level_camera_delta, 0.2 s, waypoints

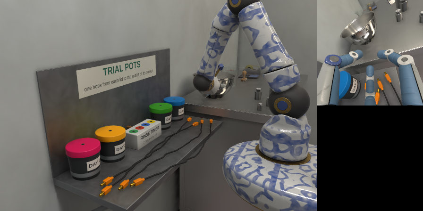R 250 287 1236, 34 28 90, 38 83 -41, 36, tips 0 -26 147, 22 13 146, -22 13 146. Base. Camera 484, -1 29 96, 100 2 0

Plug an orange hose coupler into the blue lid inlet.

R509558503486495532500i500500500m500500500 B500500500
